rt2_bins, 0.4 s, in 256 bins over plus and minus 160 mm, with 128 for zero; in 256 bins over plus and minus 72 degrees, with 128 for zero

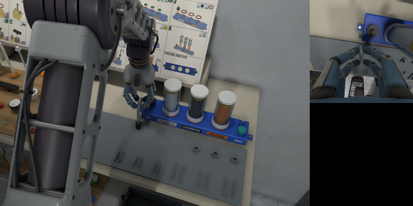R 868 72 110, -7 0 -100, 18 -98 -1, 8, tips 18 -11 147, 18 12 147, -18 12 147, -18 -12 147. Camera 287 -162 748, 66 21 -72, 32 -95 2

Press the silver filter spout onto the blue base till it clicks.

0 128 128 136 128 128 128 255 128 135 125 128 117 123 128 117 123 128 140 123
